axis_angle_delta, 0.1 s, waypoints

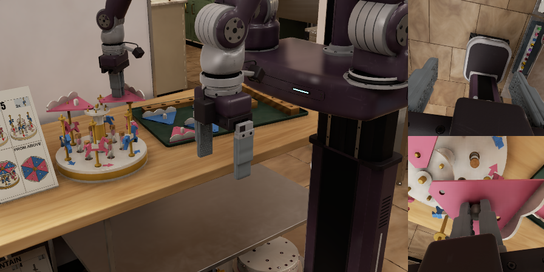R 294 -548 1013, -1 0 -100, -77 -63 1, 13. L 440 168 1107, 0 0 -100, 0 -100 0, 94. Base. Camera 881 745 1466, -53 -75 -40, -81 58 -2

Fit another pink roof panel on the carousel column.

right position: 0.0 0.0 -0.1; rotation: 0.15 0.16 -0.98 0.5; gripper: 0.7
left position: 0.0 0.0 0.0; rotation: -0.60 -0.80 -0.07 0.1
base: -0.1 0.1 0.0
